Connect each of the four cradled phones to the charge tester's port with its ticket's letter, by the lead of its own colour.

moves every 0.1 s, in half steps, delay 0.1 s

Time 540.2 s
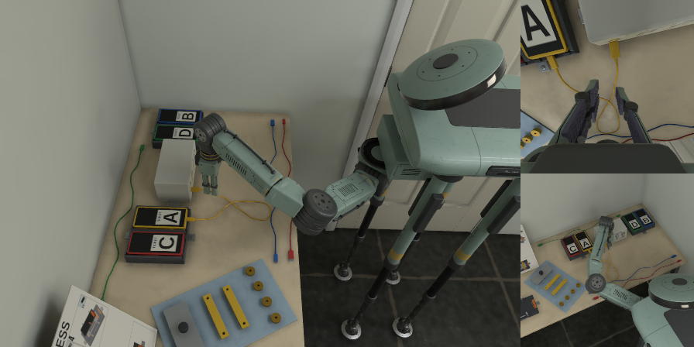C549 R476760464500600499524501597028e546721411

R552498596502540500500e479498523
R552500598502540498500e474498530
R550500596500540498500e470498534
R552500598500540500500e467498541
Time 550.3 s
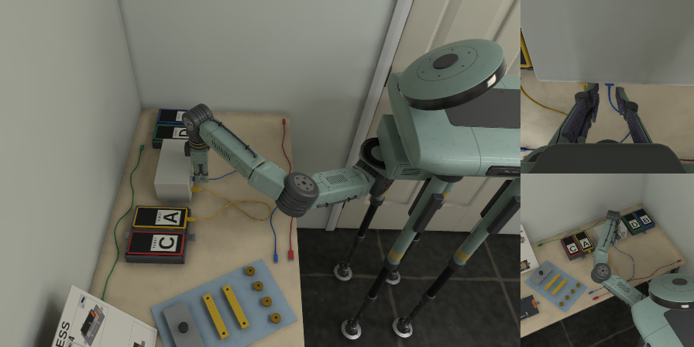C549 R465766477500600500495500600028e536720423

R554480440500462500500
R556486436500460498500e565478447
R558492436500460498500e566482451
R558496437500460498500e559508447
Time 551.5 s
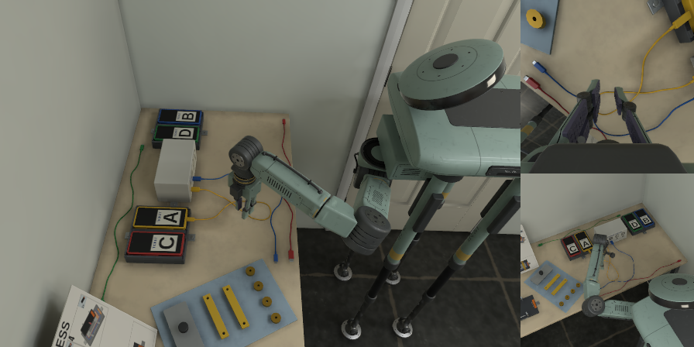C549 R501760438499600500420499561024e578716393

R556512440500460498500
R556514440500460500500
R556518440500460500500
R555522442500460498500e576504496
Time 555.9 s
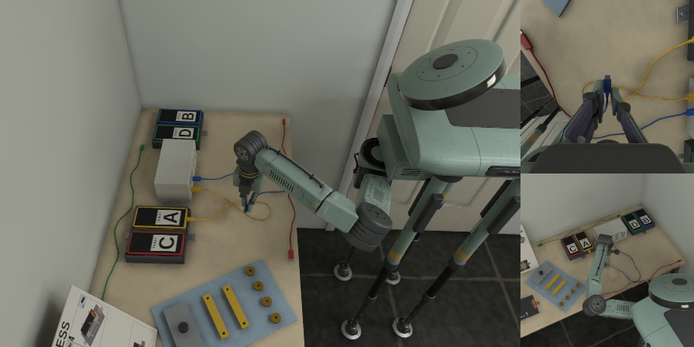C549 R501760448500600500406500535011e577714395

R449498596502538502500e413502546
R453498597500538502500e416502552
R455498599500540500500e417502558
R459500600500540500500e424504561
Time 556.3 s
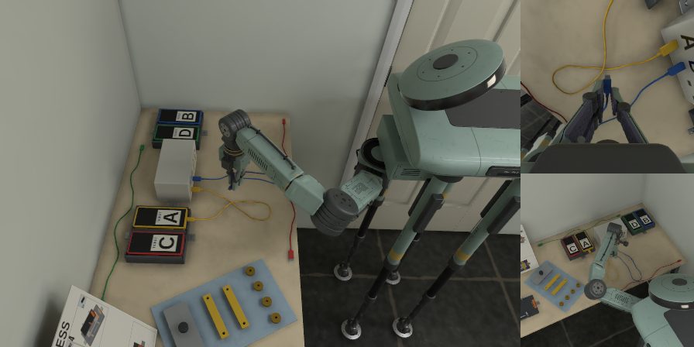C549 R491760468500600500420500560011e557714405

R464500602500540502500e428504566
R468500603500538502500e435506568
R472498607502538502500e437506573
R477500608502540502500e440508577
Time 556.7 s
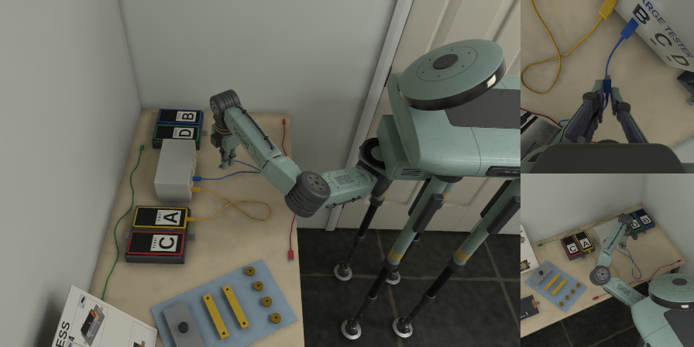C549 R483760490500600500440501580011e541715420

R479500608500540502500e447506582
R482500605500538500500e453506583
R485500609500536500500e458508589
R485500611502534502500e462508592
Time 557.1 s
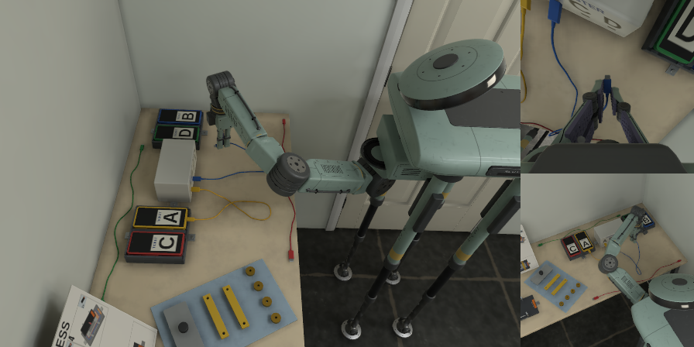C549 R479760513501600500466501594011e529716437

R486500607502530502500e468510593
R486500605500526502500e475510596
R485502609500524502500e480510604
R482508605500520502500e486512605
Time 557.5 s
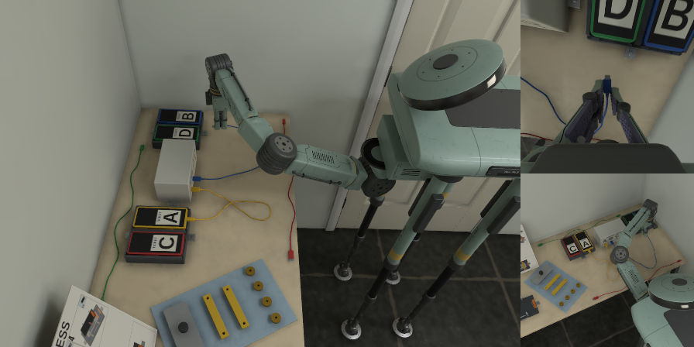C549 R476760536500600499487501599011e522718458

R479514596502516502500e492516600
R475534570502512502500e492524574
R471550540500508502500e492530545
R474548516500504502500e493526519
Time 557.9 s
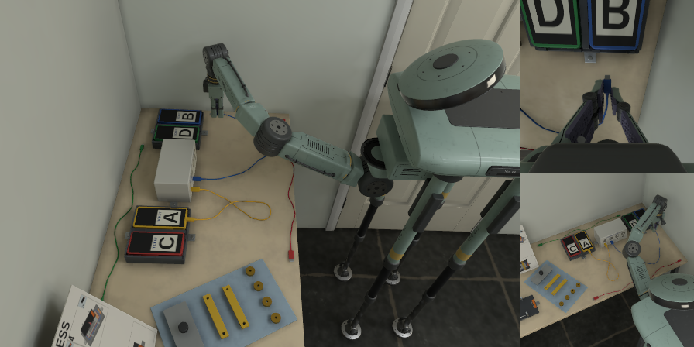C549 R471765554500600500498500600011e520722479

R482536504
R492518499
hold
hold
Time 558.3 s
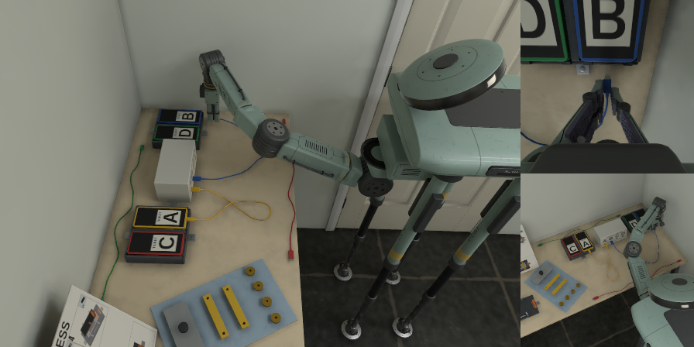C549 R468771555499600500499500600011e519726482

hold
hold
R490500499
R482500500500500498500
R480502501
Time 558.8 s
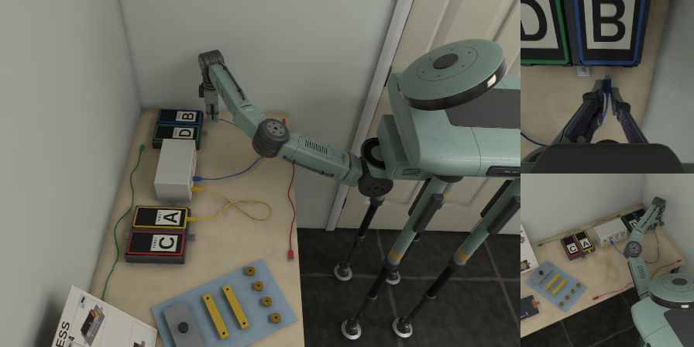C549 R467771555500600500499500600011e519726482

R482502500
R484500500500500502500
R488500500
R490500499
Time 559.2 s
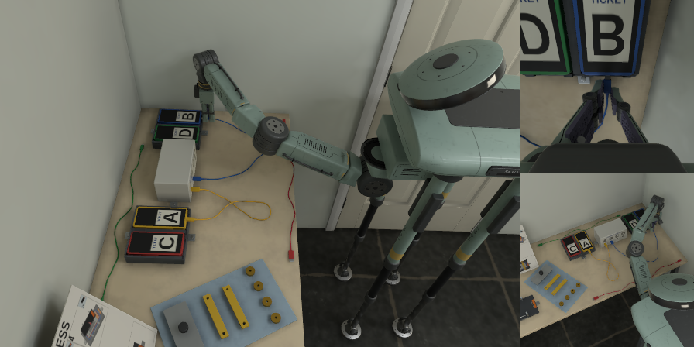C549 R463771555500600500499500600011e519727486

R488500500
R486500500
R486500500
R490500499
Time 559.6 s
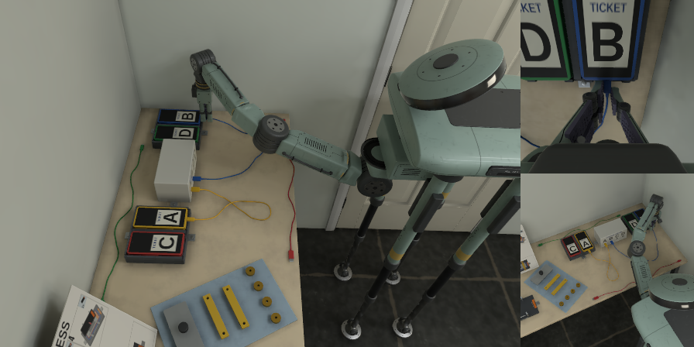C549 R461771555501600500499500600011e519728488

hold
hold
R494500499
R498500500500500502513
hold
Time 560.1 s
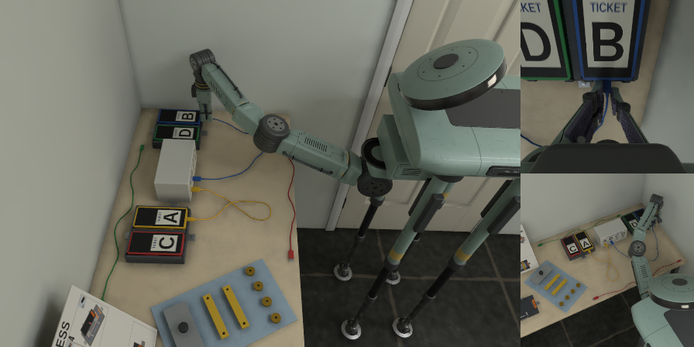C549 R461771555501600500499500600011e519728489

R500500500
hold
hold
hold
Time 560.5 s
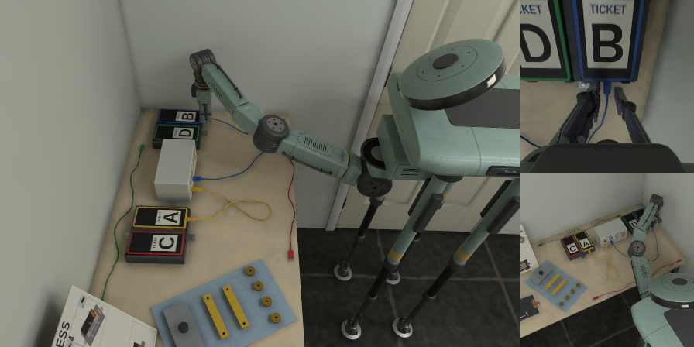C549 R461771555500600500499500600024e519728488

R506484497
R513468492
R524460470500498500500e504470453
R535464443500494500504e501468417
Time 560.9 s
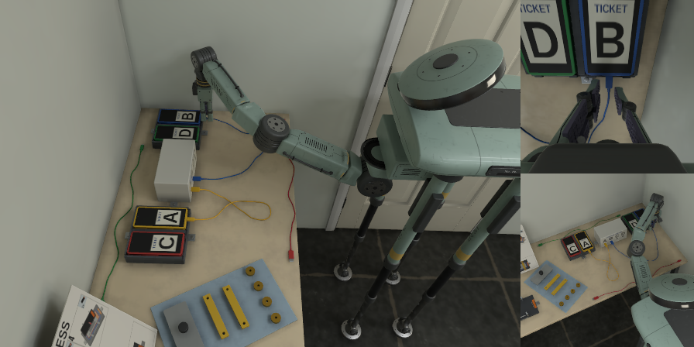C549 R463767554500600500499500600024e519726487

R541474418500490500500e505472386
R546482407502486500500e508478380
R549486402500482498500e518480380
R549488400500478498500e525482388
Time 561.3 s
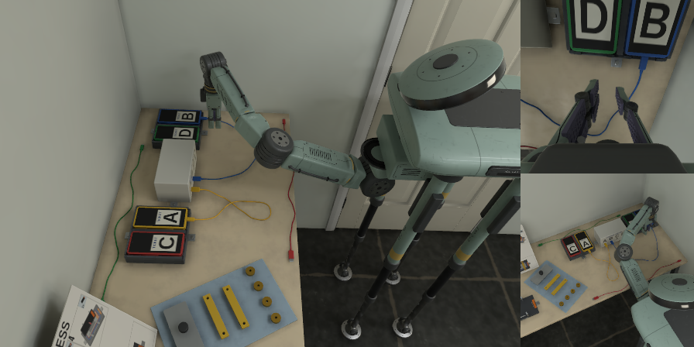C549 R472762537499600500491499600028e520720466

R551492400500474498500e533484390
R551494402500470498500e540484396
R551496404500464498500e545484403
R551498404499462496500e552486406
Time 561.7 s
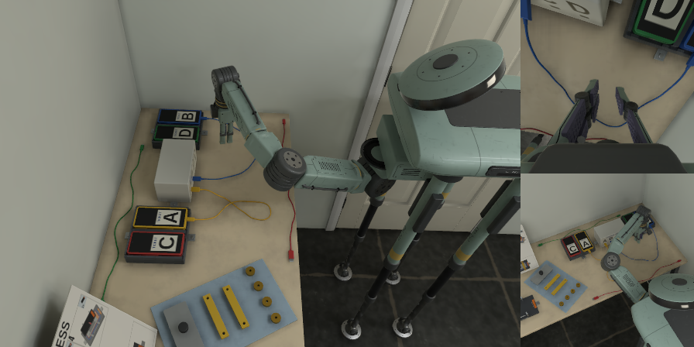C549 R482760516499600500472499596028e527716442

R553500400499460496500e558494405
R553500404500460498500e550518410
R553502404500458498500e555522414
R553502400500458498500
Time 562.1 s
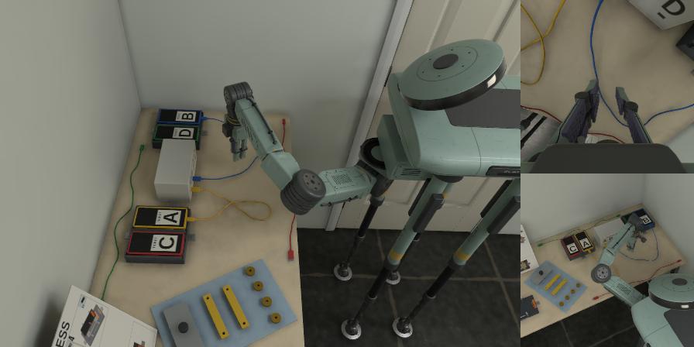C549 R493760496499600501445499584028e538716422

R553500400500458498500
R553500402500458498500
R553500402500458498500e592498433
R553500402500460498500e597498440
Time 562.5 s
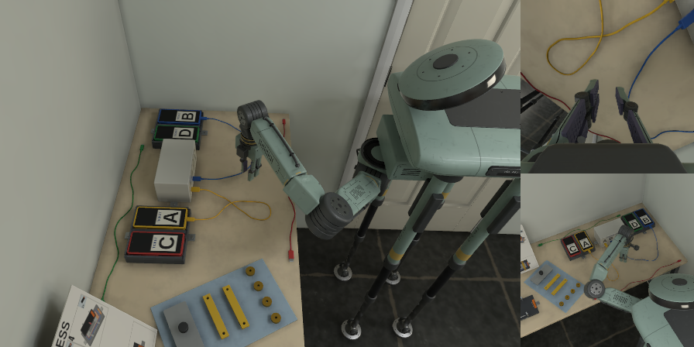C549 R504760475499600501423499564028e554718405

R553500402500460498500e602502446
R553502402500460498500
R553504402500460498500
R553508404500462498500e609504469
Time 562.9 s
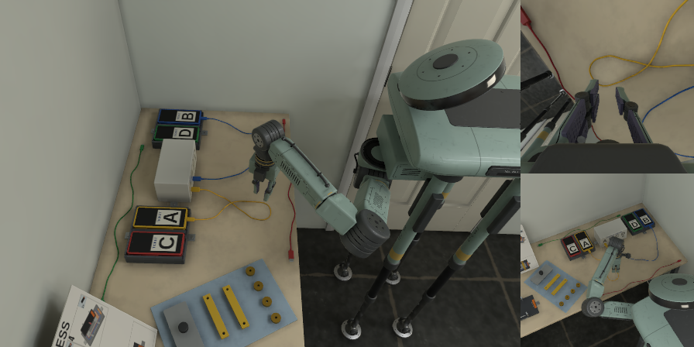C549 R516760455499600501408499539028e576719393

R553512404500464498500e612500479
R551514404498468498500e607508483
R550518406498474498500
R548522409500478498500
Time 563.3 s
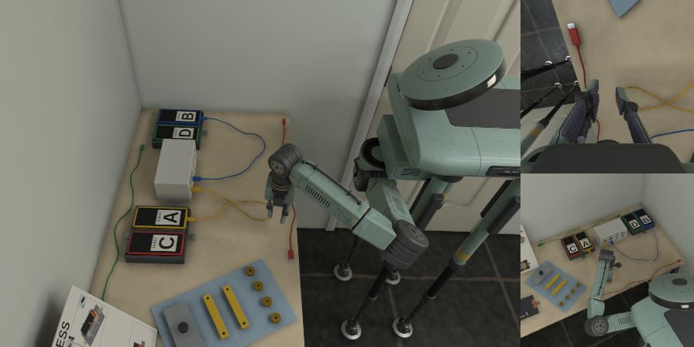C549 R527763435499600500401499515028e599721388

R544522421500482500500
R537518432498486500500e566522499
R526514452498490498500e549496507
R518510467e533492508
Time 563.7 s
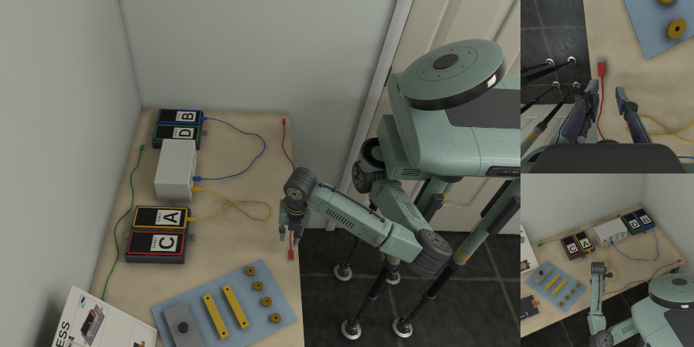C549 R535767419499600500400499502028e616728386

R508504483500498500500e517498504
Re506500501
hold
hold
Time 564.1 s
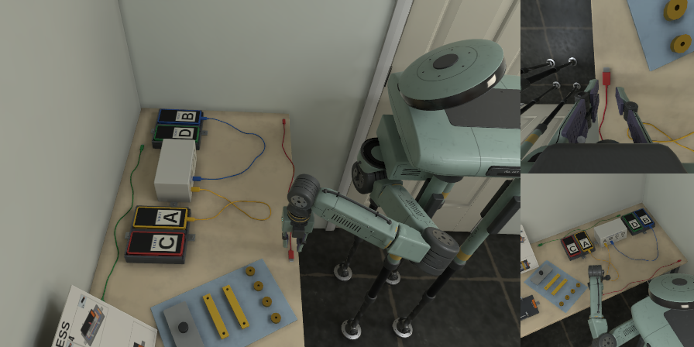C549 R537768415500600501400500501028e621727387

R500518502
R500538502
R500548502
R500546500
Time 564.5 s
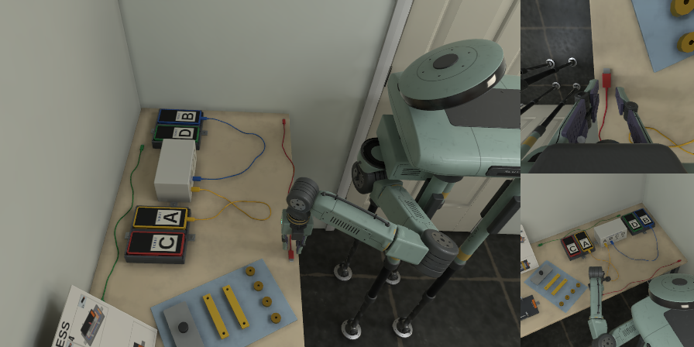C549 R537773416500600500400500501028e621729386

R502532500
R500520500500498500500
hold
R500506500500500500490
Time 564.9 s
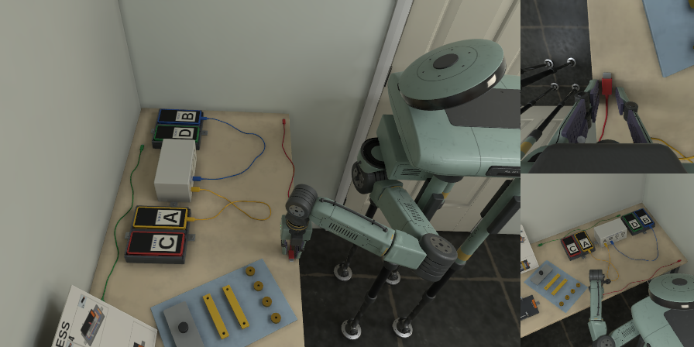C549 R537779416500600500400500500028e621732385

R500506500500500500490
R500506500500500500490
R498506500500500500490
R500506500500500500490
